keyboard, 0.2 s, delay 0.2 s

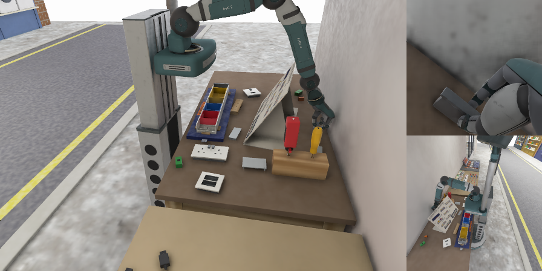R 493 643 1039, -16 98 8, 95 18 -25, 2, tips 15 35 124, 16 60 125, 7 44 67. Base. Camera 688, -2 54 84, 100 3 0

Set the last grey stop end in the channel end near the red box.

> r17 x2
